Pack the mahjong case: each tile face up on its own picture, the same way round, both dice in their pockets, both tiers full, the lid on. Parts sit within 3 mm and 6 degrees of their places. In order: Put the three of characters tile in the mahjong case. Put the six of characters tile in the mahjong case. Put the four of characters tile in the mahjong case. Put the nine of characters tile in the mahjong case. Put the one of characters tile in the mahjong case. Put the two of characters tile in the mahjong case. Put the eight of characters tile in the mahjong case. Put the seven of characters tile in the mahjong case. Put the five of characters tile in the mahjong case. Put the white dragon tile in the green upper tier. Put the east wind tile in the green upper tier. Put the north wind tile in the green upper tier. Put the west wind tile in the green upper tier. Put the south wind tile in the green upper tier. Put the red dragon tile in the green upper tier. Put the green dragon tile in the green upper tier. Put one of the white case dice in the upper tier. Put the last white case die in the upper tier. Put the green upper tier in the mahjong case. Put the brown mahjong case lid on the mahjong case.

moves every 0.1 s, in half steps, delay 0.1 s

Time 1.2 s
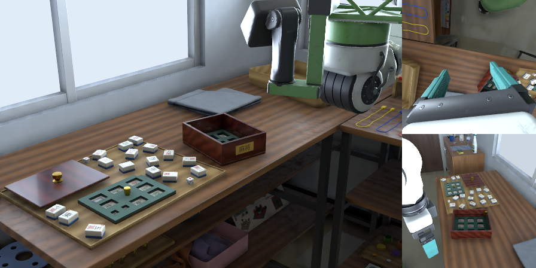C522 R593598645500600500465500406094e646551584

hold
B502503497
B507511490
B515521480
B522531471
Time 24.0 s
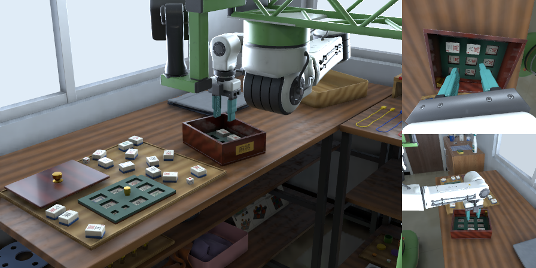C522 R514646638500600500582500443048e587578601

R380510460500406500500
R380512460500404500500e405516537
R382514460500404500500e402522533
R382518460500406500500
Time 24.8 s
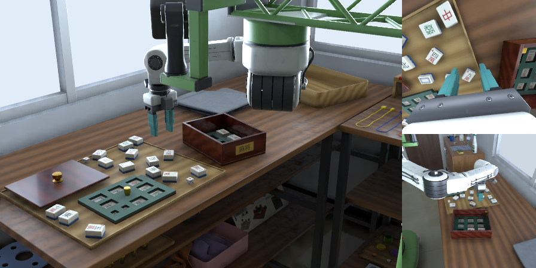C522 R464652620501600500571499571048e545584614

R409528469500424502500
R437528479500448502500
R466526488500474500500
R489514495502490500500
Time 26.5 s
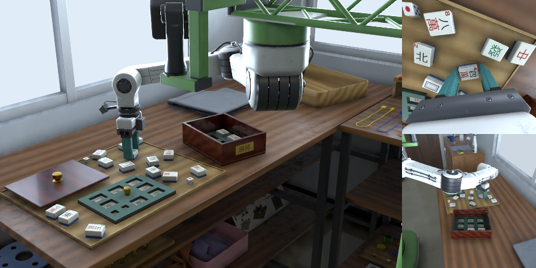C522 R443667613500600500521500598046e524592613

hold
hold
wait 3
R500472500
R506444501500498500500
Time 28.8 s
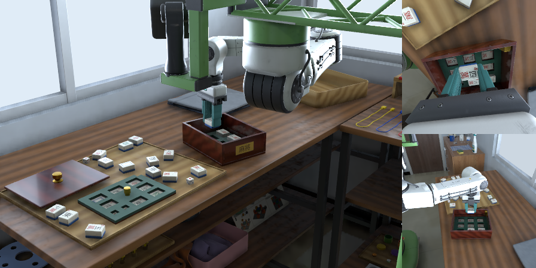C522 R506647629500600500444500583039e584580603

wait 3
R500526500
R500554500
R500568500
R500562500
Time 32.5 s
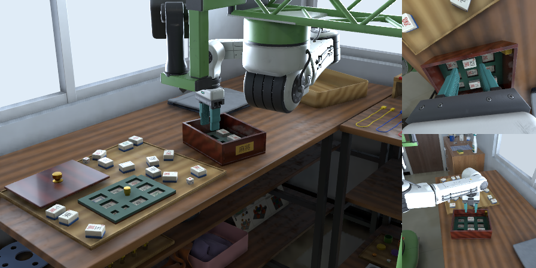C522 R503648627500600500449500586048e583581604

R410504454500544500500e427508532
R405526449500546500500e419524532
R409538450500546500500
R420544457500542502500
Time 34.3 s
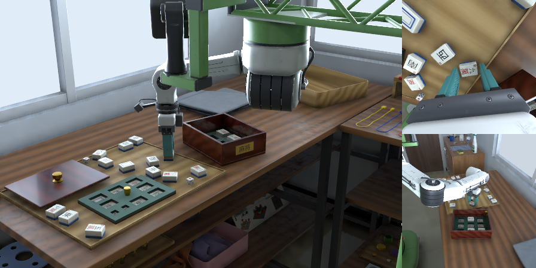C522 R473664611500600500500500600048e554590613

R500510500
R500506502
hold
hold
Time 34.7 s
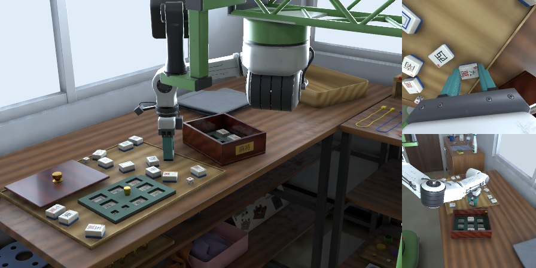C522 R472666611500600500501500600040e554592613

hold
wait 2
R500472500
R506444501500498500500
R533420508500486500500
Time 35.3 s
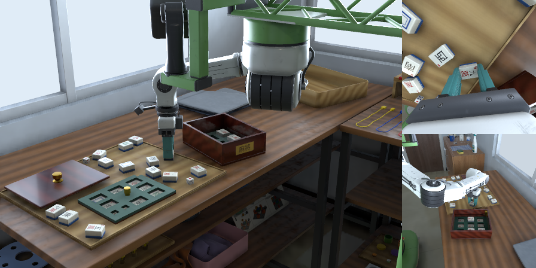C522 R472664611500600500501500600039e554591613

R562414516500474500500
R589420525500468500500
R606440529498468500500
R619466534498468500500e609484455
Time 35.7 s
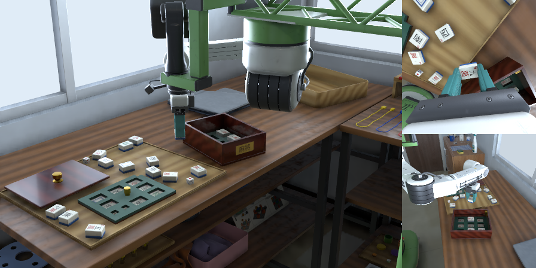C522 R484647614500600501486499599039e566580610

R627486536500466500500e611498446
R629496536500466498500e606504441
R627498536500466498500e595500438
R617500533500468500500
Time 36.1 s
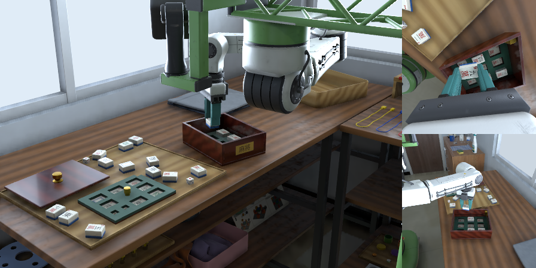C522 R510643622500600500462500593039e589578600

R606504529500472500500
R575512522500482498500
R542520512500490498500
R515514506
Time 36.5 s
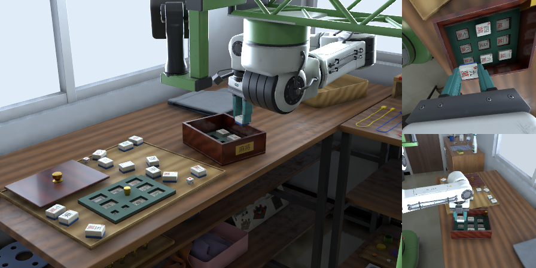C522 R531644628500600500445500584039e604579588

R506504501
R500500500500500500500
hold
hold
R500498500
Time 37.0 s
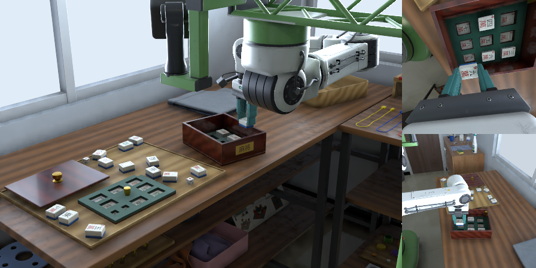C522 R534646629500600500444500583039e605580588

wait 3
R500528500
R500556500
R500570500
R500566500
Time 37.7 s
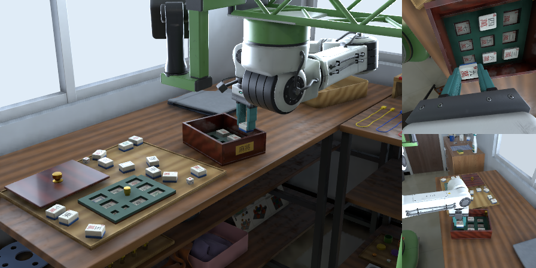C522 R534652629500600500444500583039e605583588

R500552498
R499534498
R500520500
R500514500
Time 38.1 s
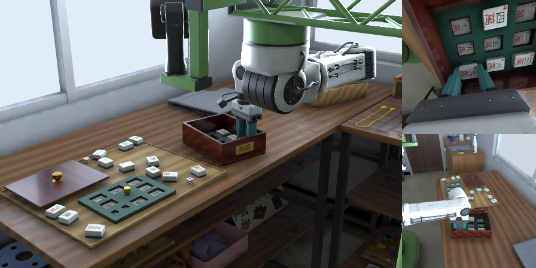C522 R534663629500600500444500583039e604589588

R500508500
R500506500
R500504500
R500504500
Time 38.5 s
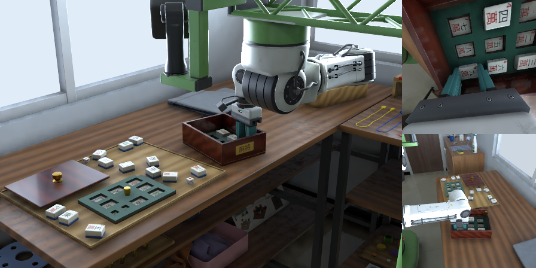C522 R534665629500600500444500583039e604590588

hold
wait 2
R500498500500500500510
R500498500500500500509
hold
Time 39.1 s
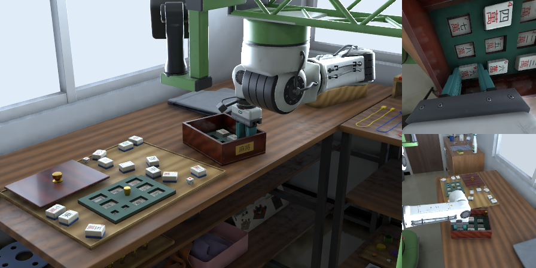C522 R534666629500600500444500583039e604591588

hold
hold
hold
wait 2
R500482500
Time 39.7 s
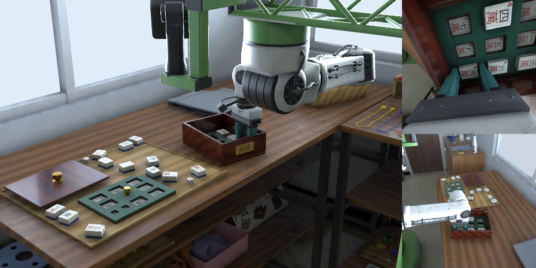C522 R534666629500600500444500583048e604591588

R500460500
R500430500
R495414495500506500500e504456499
R473422473500534500500
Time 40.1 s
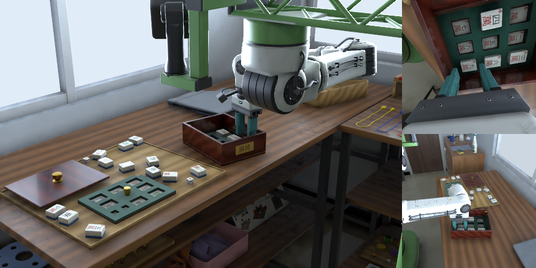C522 R533655629500600500444500583048e604586588

R450448451500564500500
R433476435500580500500
R425496427498582500500
R421504424498584500500
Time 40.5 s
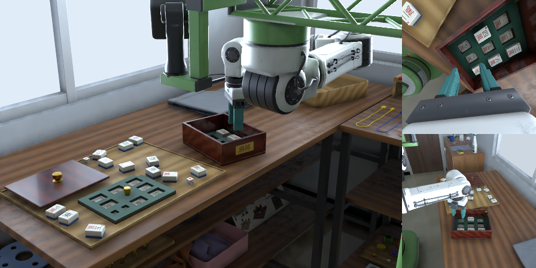C522 R523646618500600500486500599048e601579591

R421508424500586500500
R423510425500586502500e441516542
R423514425500584502500e432522544
R423516427500584500500e421522547
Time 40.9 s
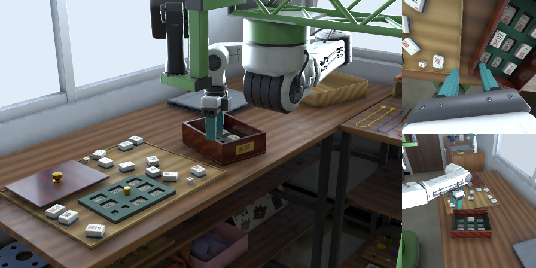C522 R506648602500600500545500589048e590580599

R423518427500586500500e410524545
R423520427500586500500
R423524425500586502500
R423530425500586500500
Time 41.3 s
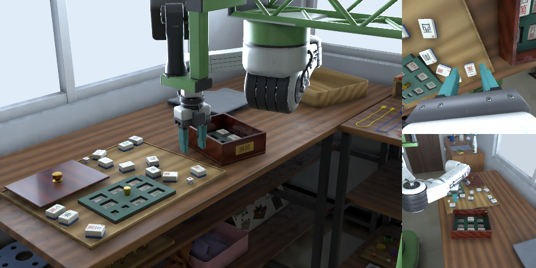C522 R490652586500600500588500547048e572585609

R427532427500584500500
R444532448500562500500
R470528470500536502500
R488516489
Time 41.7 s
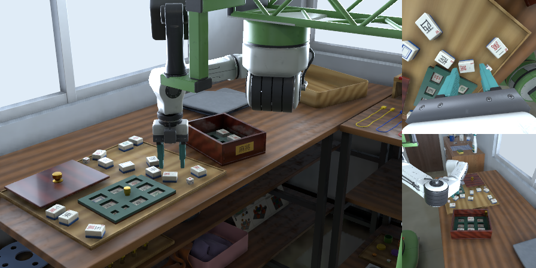C522 R477659574501600500600499498048e550593613

hold
R500500500500500500500
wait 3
R499508498
R499516496
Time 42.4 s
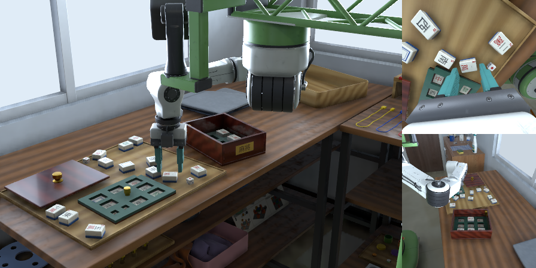C522 R476660572500600500600500495048e548595613

R499522496e500518498
R500522498e503520497
R500518500
R500514500500500500480
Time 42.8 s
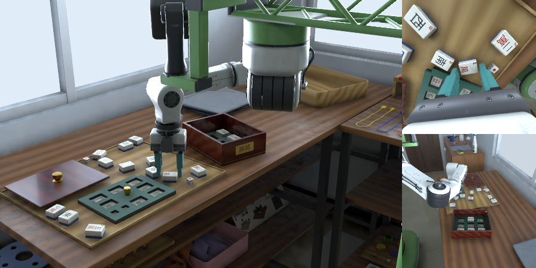C522 R476664572500600500600500495048e547598613

R500512500
hold
R502502500
hold
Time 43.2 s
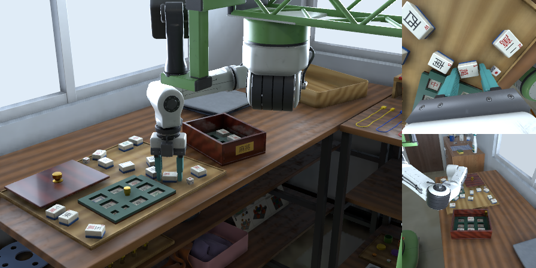C522 R476667572500600500600500495044e547600612

hold
hold
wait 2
R500472500
R501446504500494500500
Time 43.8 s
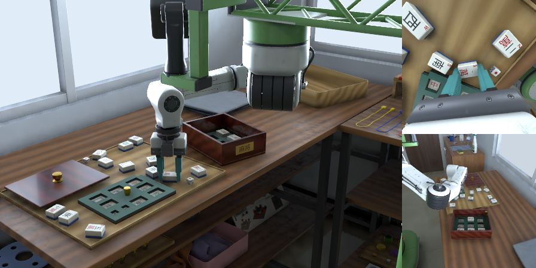C522 R476667572500600500600500495039e548600612

R511432531500462500500
R520434562500428500500
R528446584500414500500
R530462591500412500500e564466488
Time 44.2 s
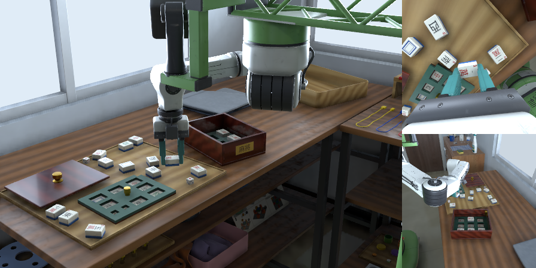C522 R478655579500600500598500521039e553590613

R532474594500412500500
R533476596500414500500
R533476596500414500500
R533480596500414500500
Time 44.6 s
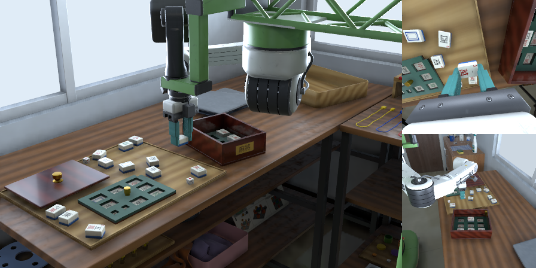C522 R484648598500600500567500574039e566584611

R533482596502412500500
R532488600502412500500
R532492600502410500500
R534498600500410500500
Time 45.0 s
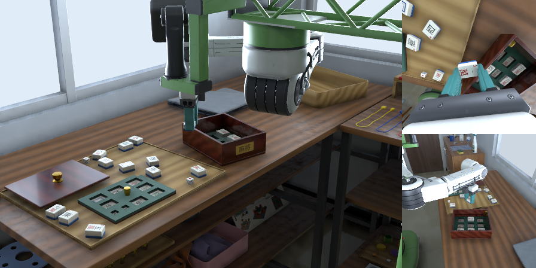C522 R491644619500600500510500599039e573581608

R534500600500410500500
R528508582500426500500
R518516554502454500500
R508518527502478500500
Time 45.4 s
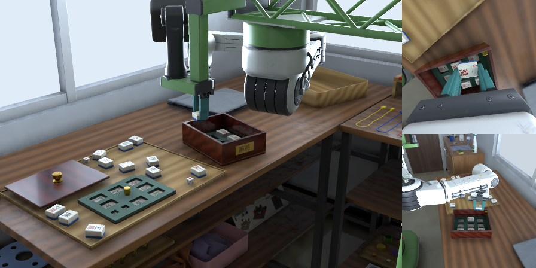C522 R498644639500600499452501588039e574582608

hold
R500502502
hold
hold
hold
